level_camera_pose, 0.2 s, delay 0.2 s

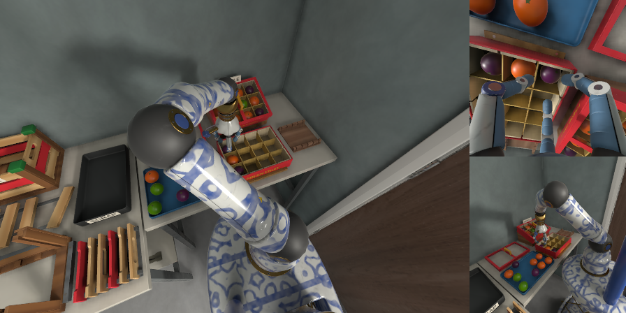R -27 591 467, 0 100 0, -11 0 99, 51, tips 0 -34 146, 29 17 146, -29 16 146. Base. Head -16 56. Camera 672, 0 83 56, 100 0 0
R493648367500600500489500599051t500500500i500500500m500500500 B500500500 E500500

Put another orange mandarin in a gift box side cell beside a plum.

R488646364500600500491500600061t500495500i504502500m496503500
